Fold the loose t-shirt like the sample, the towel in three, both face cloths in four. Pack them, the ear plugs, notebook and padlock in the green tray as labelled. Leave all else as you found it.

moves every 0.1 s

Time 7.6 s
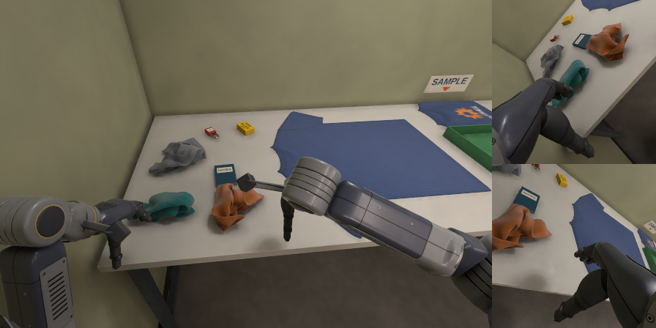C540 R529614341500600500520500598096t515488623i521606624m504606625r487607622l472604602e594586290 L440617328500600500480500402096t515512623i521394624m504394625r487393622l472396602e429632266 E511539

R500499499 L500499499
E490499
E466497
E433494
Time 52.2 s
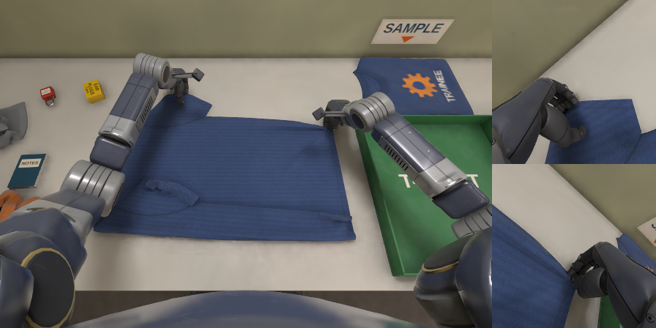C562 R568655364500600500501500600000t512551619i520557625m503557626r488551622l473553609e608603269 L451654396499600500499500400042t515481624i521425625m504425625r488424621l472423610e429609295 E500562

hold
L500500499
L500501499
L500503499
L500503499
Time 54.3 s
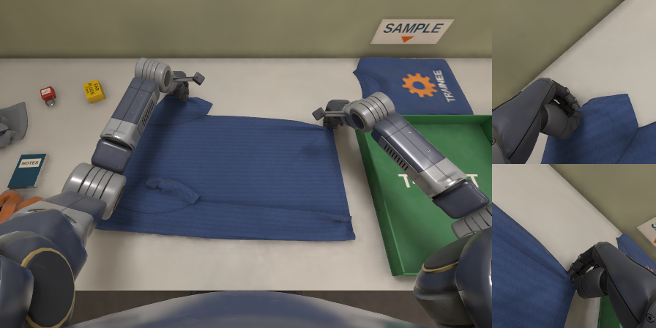C562 R568655364500600500501500600000t512551619i520557625m503557626r488551622l473553609e608603269 L451656396500600501499501400001t517456620i521441623m504438623r488438621l473436610e429610294 E500562

L499503497t500494498i500505499m500503500
L499503496t500493498i500505499m500503500r500503500l500503500
L499504496t501492497i499506498m500504500
Lt501492497i499507498r500502500l500502500
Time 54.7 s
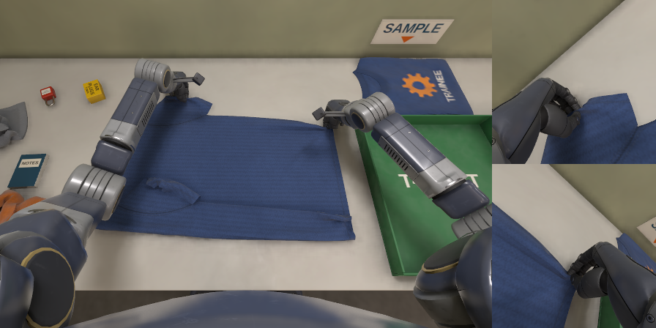C562 R568655364500600500501500600000t512551619i520557625m503557626r488551622l473553609e608603270 L451656395500600501499501400000t516455620i521441623m504442623r488441621l472439610e429610293 E500562

L499504496t501491497i499508498m500503500r500502500l500502500
L499504496499500500500r500502500l500502500
L498505496r500502500l500502500
L498505496t501490496i500510497m500503499r500502500l500502500
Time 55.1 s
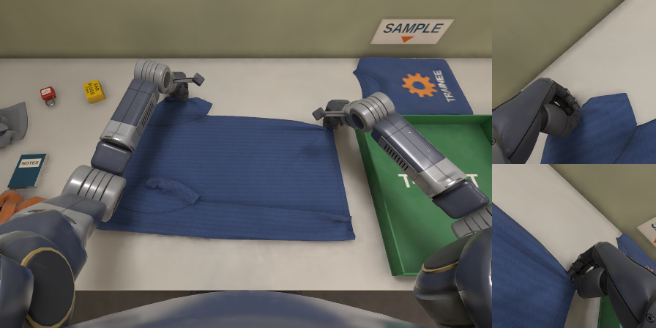C562 R568655364500600500501500600000t512551619i520557625m503557626r488551622l473553609e608603270 L451656395500600501499501400000t516455621i520441624m504443624r488443622l472442610e429611293 E500562

L499505496499500500500r500502500
Ll500501500
Lt501489495i500511497m500503499r500501500l500501500
hold
Lr500501500
Lt501488495l500501500
Lm501503499r500501500
Li499511496
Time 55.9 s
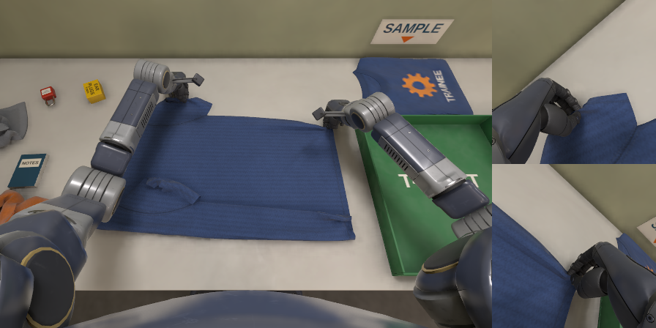C562 R568655364500600500501500600000t512551619i520557625m503557626r488551622l473553609e608603270 L451656395500600501499501400000t516455621i521442625m504445624r488446622l472444610e429611293 E500562

Ll500501500
hold
L499505497
R499499499 L499503496
R499498499 L499501496
R500496499 L498497496
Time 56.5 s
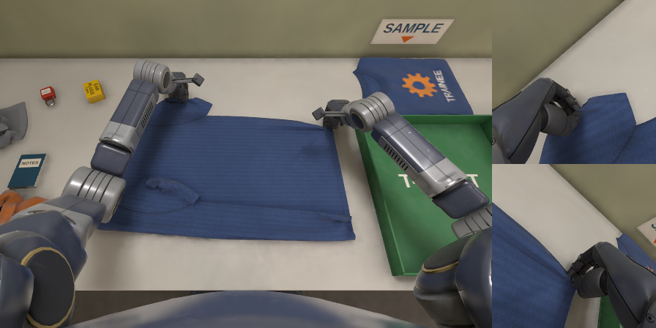C562 R568655364500600500501500600000t512551619i520557625m503557626r488551622l473553609e608603269 L452655394500600501499501400000t516455621i521442625m504445624r488446622l472445610e429611292 E500562

R500494499 L498493496
R500493498t508526484 L499489496499500500500
R500494498 L499488496t501487495
R500495498 L500488497
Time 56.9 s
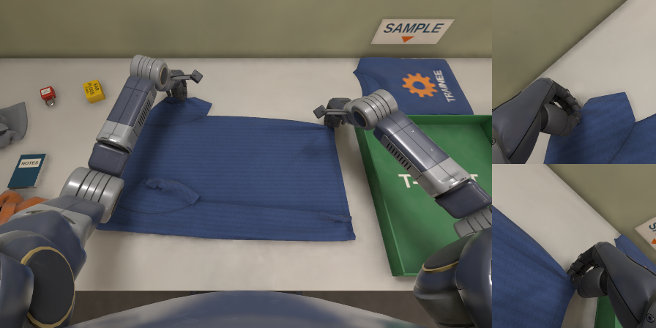C562 R568653364500600500501500600000t512552619i520557625m503558626r488551622l473553609e608603269 L451652393500600499499499400000t516455621i521442625m504445624r488446622l472445610e428611292 E500562

R500495498 L500490497r500501500
R500495499 L499492498499500500500t501487494i500513496m500504499l500501500
R500496499 L499494498
R499498499 Lr500501500
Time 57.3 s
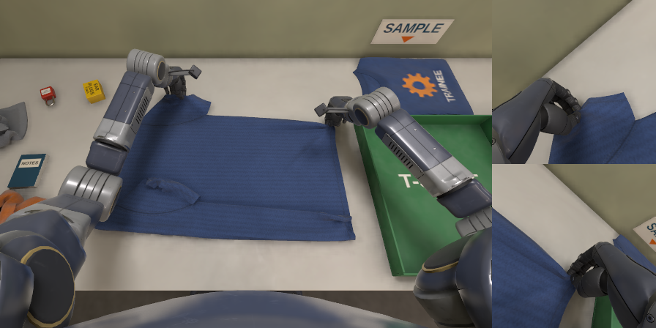C562 R568651363500600500501500600000t512552619i520557625m503558626r488551622l473553609e609602269 L451648392500600499499499400000t517455622i522442625m504445624r488447622l472446610e428610292 E500562

L500498499t501486494
Li498513495m500504498r500501500l500501500
L500499499
hold
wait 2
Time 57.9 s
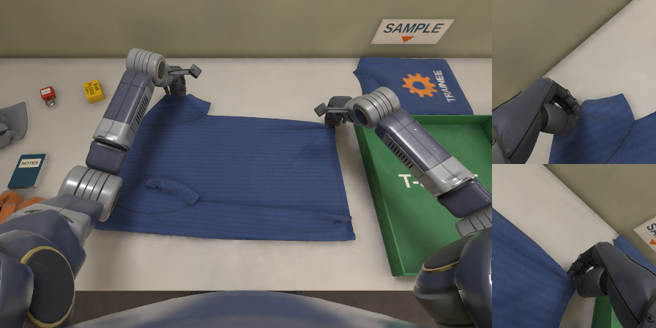C562 R568651363500600500501500600000t512552619i520557625m503558626r488551622l473553609e609602269 L451648392500600498499498400000t516455622i521442626m504446624r488448622l472447610e428610293 E500562

Rt507523486i499479491m501487494
Rt506519489i500481492m501488494 Le507503500
Rt505516492i498483493m502489495r500499500 Le513506499
Rt504513494i494488495l500499500 Le515506499
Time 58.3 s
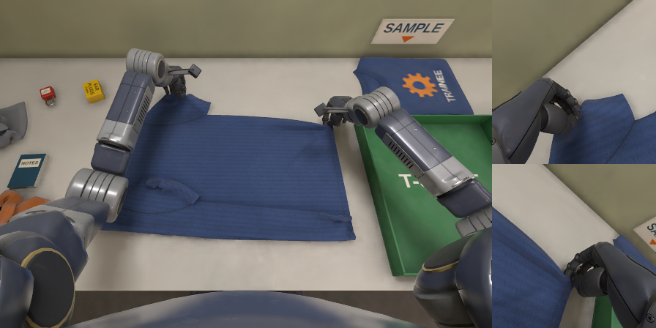C562 R568651363500600500501500600000t514552619i526554625m504558626r488551622l473553609e609602269 L451648392500600498499498400000t516455622i521442625m504446624r488448622l472447610e431612292 E500562

Rt504512494m501490496 Le515505500
Rt504511494i495488495 L499498499e514504500
R500497498501500500500t505511495 L499494498501500501500
R500494498502500500500t505510495i497488495 L500488497502500501500
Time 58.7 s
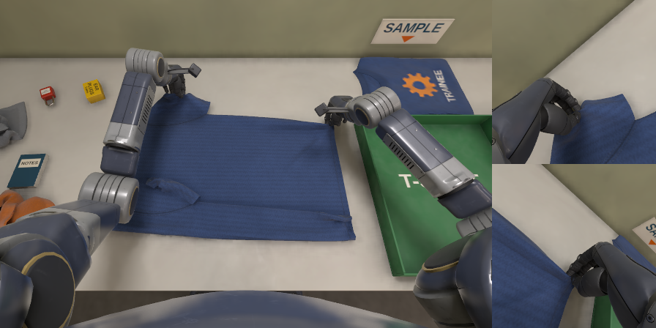C562 R568650363500600501501499600000t511552619i521555625m502558627r488550622l473552609e609602269 L451646392499600499499499400000t516454622i521442625m504446624r488448622l472447610e436614291 E500562

R499492497503500500500m502490495 L500481494504500500500
R499490496503500500500 L499476492504500500500
R500489494503500500500i499488495 L499475489504500500500
R500490494504500500500t506509496 L500477487504500500500
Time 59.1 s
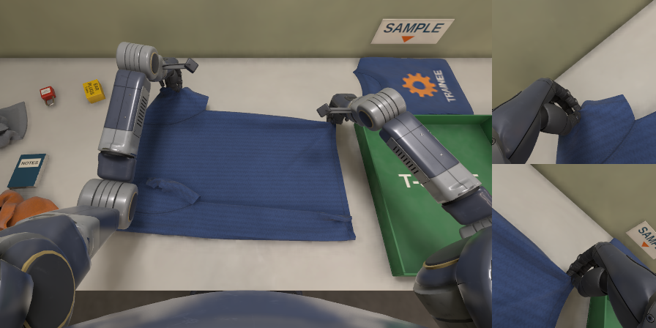C562 R568646362500600505501495600000t511552619i522555625m502558627r488550622l473552609e610603266 L451636388499600506499506400000t516454622i521442625m504446624r488448622l472447610e435615289 E500562

R499491493503500500500 L500478485503500500500
R499491492503500500500e503499493 L499479482503500500500
R499492490503500500500 L498482480503500500500
R500493490503500500500 L499484478502500500500
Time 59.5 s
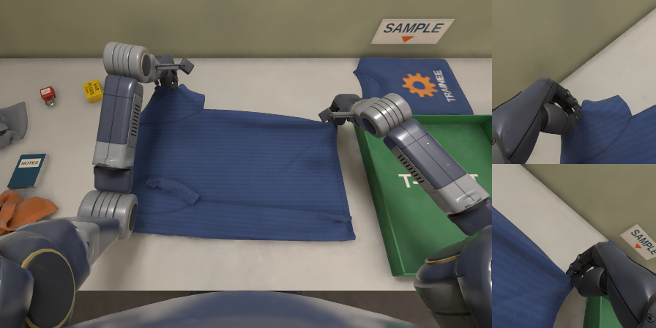C562 R568642359500599510501490599000t511552619i522555625m503558627r488550622l473552609e610603262 L451628381499599511499511401000t516454622i521442626m504446624r488448622l472447610e435619284 E500562

R500494489503500500500 L499485477502500500500
R500495489503500500500 L499487476503501499500
R499496489503500499500 L500490474
R499497489502500500500 L499492474502500500500
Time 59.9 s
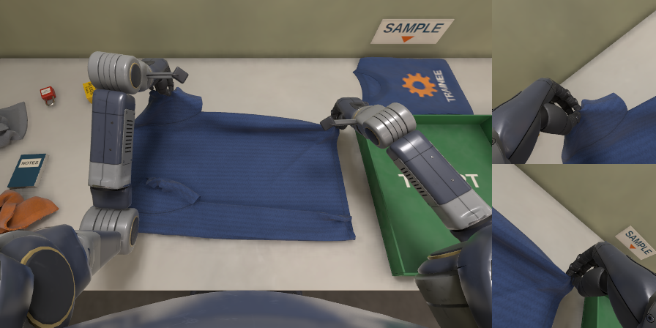C562 R568640355500599515501485599000t511552619i522555625m503558627r488550622l473552609e610605256 L450623370500599515499515401000t516454622i521442626m504446624r488448622l472447610e435622278 E500562

R500497488502500500500 L499493474503500500500
R500497488503500500500 L499495473502500500500
R499498488503500500500 L499496473502500500500
R499499488502500500500 L499498473502500500500
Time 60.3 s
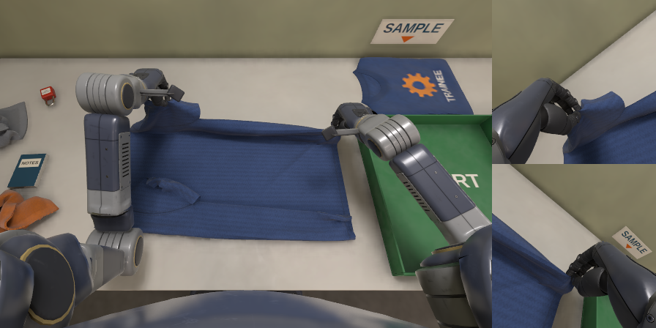C562 R568640350500598519501481598000t511552619i522555625m503558627r488550622l473552609e609607249 L450621359500598519499519402000t516454622i521442626m504446624r488448622l472447610e438626268 E500562

R500500488502500500500 L499500473502500500500
R499501488503500500500 L499502473503500500500
R499501488503500500500 L499504473503500500500
R500501488503500500500 L499506473502500500500
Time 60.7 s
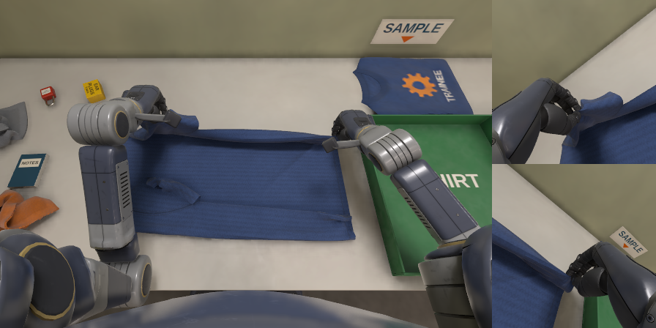C562 R568640345500597523501477597000t511552619i522555625m503558627r488550622l473552609e607609242 L450622348500597523499523403000t516454622i521442626m504446624r488448622l472447610e443630255 E500562

R500502488502500500500 L499507473502500500500
R499503488502500500500 L499508474503500500500
R500504489503500500500e501496485 L499511475503500500500
R500505490503500500500e504494486 L499513476502500500500
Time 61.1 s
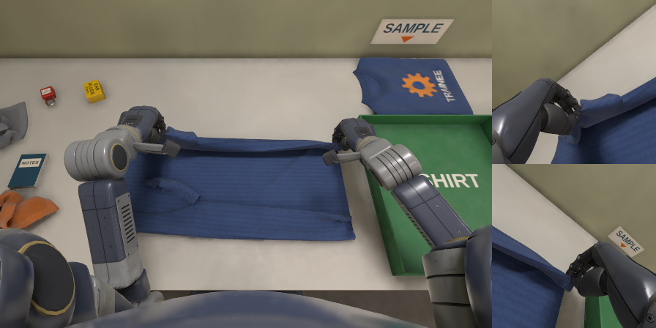C562 R568642341500596527501473596000t511552619i522555625m503558627r488550622l473552609e606609235 L449626337500596527499527404000t516454622i521442626m504446624r488448622l472447610e452630238 E500562

R500506490503500500500e503494487 L499514478502500500500
R499506490503500500500e501495487 L499516479503500500500
R499507491503500500500e500496487 L500518480503500500500
R499508491503500500500e500497488 L499519481503500500500
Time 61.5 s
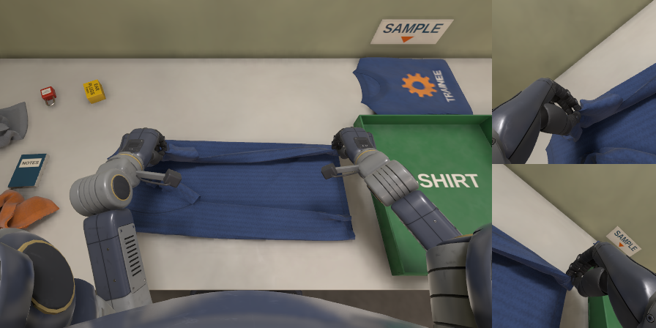C562 R567645337500595531501469595000t511552619i522555625m503558627r488550622l473552609e607607229 L449634328500595531499531405000t516454622i521442626m504446624r488448622l472447610e463625221 E500562

R500508492503500500500e501496491 L499521484503500500500e512483467
R499508494503500500500e503494494 L499523487503500500500e503484470
R499509495503500500500e505493497 L499524489503500500500e500485475
R499509496503500500500e506493498 L499524492503500500500
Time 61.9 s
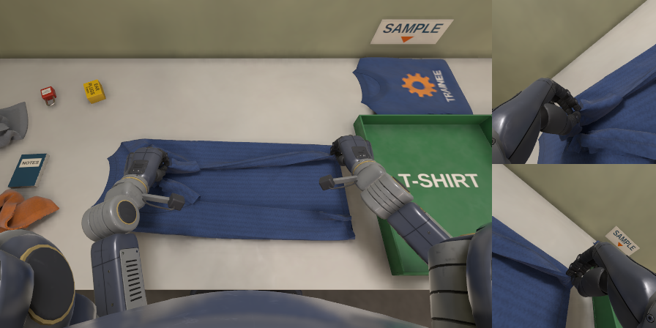C562 R567649335500593536501464593000t511552620i522555625m503558627r488550622l473552609e608605226 L449644323500594535499535406000t516454622i521442626m504446624r488448622l472447610e466618209 E500562

R500508497502500500500e505495499 L499521495503500500500
R500506498502499500500e503497500 L499515496502500500500
R499503499e502498500 L500508498
L500502499
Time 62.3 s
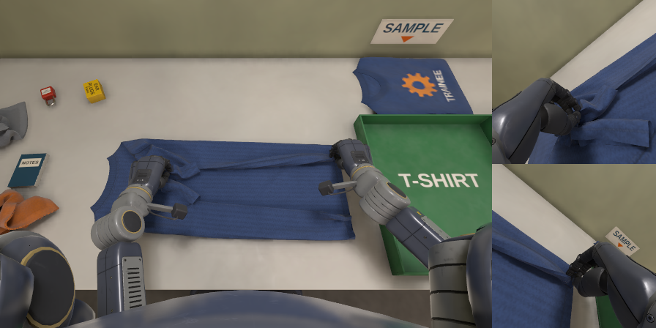C562 R567651335500593538501462593000t511552620i522555625m503558627r488550622l473552609e609603225 L449649322500593537499537407000t516454622i521442626m504446624r488448622l472447610e466615205 E500562

hold
hold
R499501498500501499500 L500502497
R499502497e500500500 L500504495
R500501498e502498501
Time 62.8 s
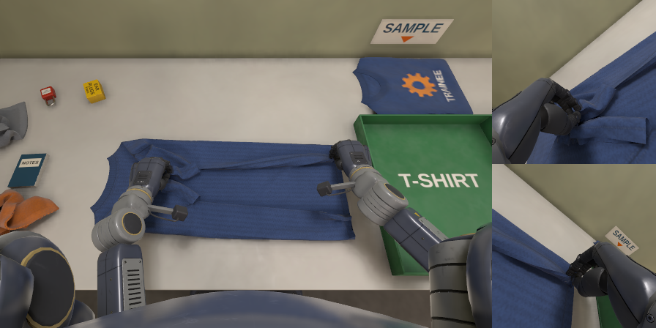C562 R567652334501593538501462593000t511552620i522555625m503558627r488550622l473552609e609603225 L449650321500593537499537407000t516454622i521442626m504446624r488448622l472447610e465615203 E500562

L499501498
hold
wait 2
R499499499
Rt505506497i498491496m502492496r500501500l500501500e505495504 L500498499t501490495i499511496m500503499r500499500l500499500
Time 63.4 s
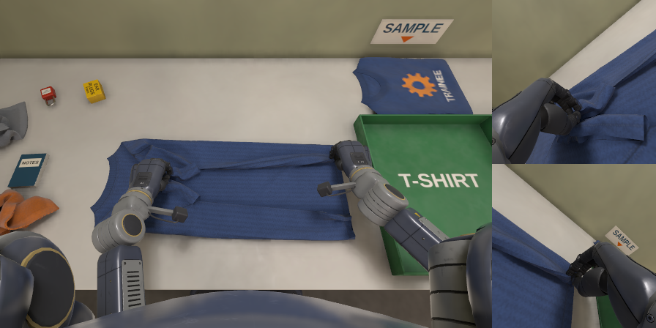C562 R567652334501593538501462593000t511552620i522555625m503558627r488550622l473552609e609603225 L449650321500593537499537407000t516454622i521442626m504446624r488448622l472447610e465614203 E500562

R499498499t504494502i498498499m501497498r499505500l499506500 L500498499501499499500t500500499i500505498m500499500r500495500l500495500
Rt504485504i499503500m501500498r500508500l500505500e507494505 L499498500t499510502i500499499m500495501r500492500l500493500
R500498499t504479505i499509500m501505498r500512500l500512500 L499499500500500500500t499515503i500495500m500491501r500491500l500491500
R499498499t506482505i499505500m501501499r500506500l500506500e507494505 L499498499t499514503m500493501
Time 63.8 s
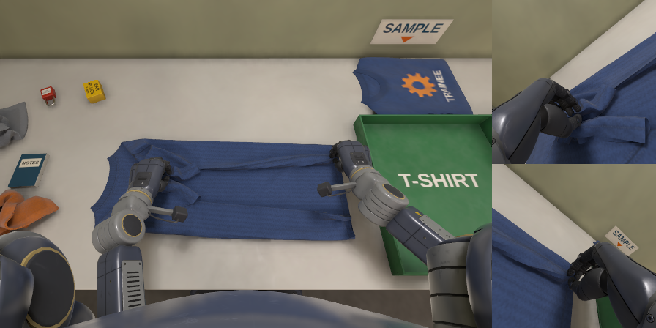C562 R567652334501593538501462593005t514539623i521559625m504559625r488558622l472559609e612600227 L449650321500593538500538407007t515463623i521441625m504441625r488441621l472440610e466614203 E500562

R499498499t502486501i500508500m500507500r500508500l499510500e507493506 Lt500511501i500492500m500493500r500492500l500493500
R499498498t500495500i500503500m500504500r500504500l500505500e506493505 L499498499t500504500i500497500m500497500r500496500
R499498499500500501500t499494500i500507500m500507500r500508500l501508500e505494504 Lt500505500i500494500m500494500r500493500l501492500
R500498499t499497500r500505500l501505500e505495504
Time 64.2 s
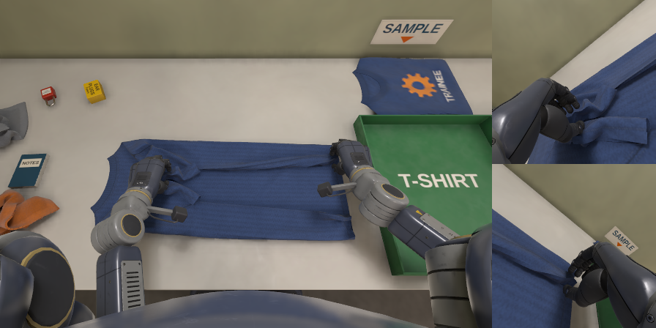C562 R567651334500593538501462593024t516527624i521566625m504566625r488566622l472568609e615598230 L449649321500593538499538407024t515473624i521434625m504434625r488434621l472432610e466614203 E500562

Ri500503500 L500499499
R499499499i500501500
hold
hold
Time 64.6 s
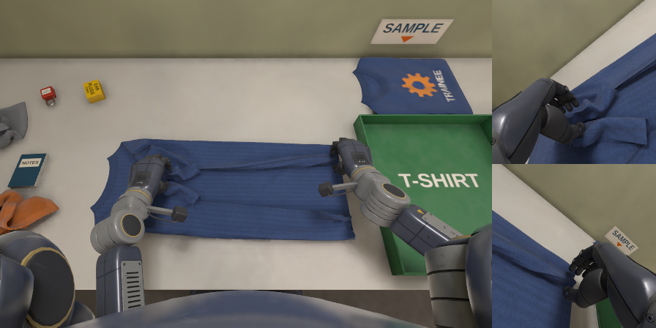C562 R567651334500593538501462593030t515525624i521569625m504569625r488570622l473572609e616597230 L449649321500593538499538407029t515475624i521431625m504431625r488430622l473428610e466614203 E500562

R499496496t500498500i500501500m500502500r500502500l500502500 L499496496t500501500i500499500m500499500r500499500
R499491493t500495500i500504500m500504500r500504500l500504500e508488501 L499491492t500504500i500497500m500496500r500497500l500497500
R500486488t500494500i500505500m500505500r500505500l500505500e513479503 L499487488t500506500i500495500m500495500r500495500l500495500
R500484485499499499500t500496500e515475503 L499484486499501500500t501504500i500497500m500497500r500497500l500497500
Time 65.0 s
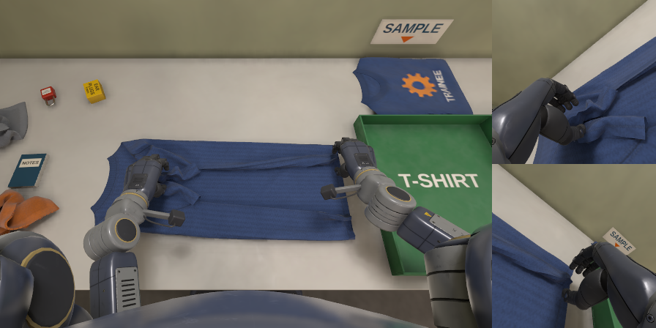C562 R567646330500593537501463593039t515520624i521574625m504573625r487574622l473576609e619592230 L448645317500593538499538407038t515479624i521427625m504427625r488426622l473424610e466612200 E500562

R500483484495499499500t500498500i500502500m500503500r500502500l500502500e518469510 L500483486496501499500t501503500i500497500m500497500r500497500l500497500e501496495
R499482484492500500500t500499500i500501500r500501500l500501500e518465517 L501482488492500499500t500502500e498502502
R499483485490500500500 L502482491489500500500e499508510
R499484485489500500500 L504483492488500500500e499513516
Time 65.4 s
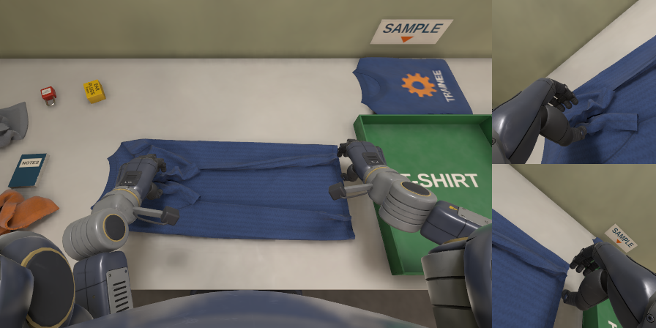C562 R567639323500597526501474597042t515519624i521575625m504576625r487575622l472577609e626578236 L450637312501597526499526403042t515482624i521425625m504424625r488424622l473422610e466612201 E500562

R499484484488500500500 L506483491488500500500e496517521
R499484483488500500500 L507483491489500500500
R499484483488500500500 L508483493489500500500
R499486483489500500500 L509483494488500500500
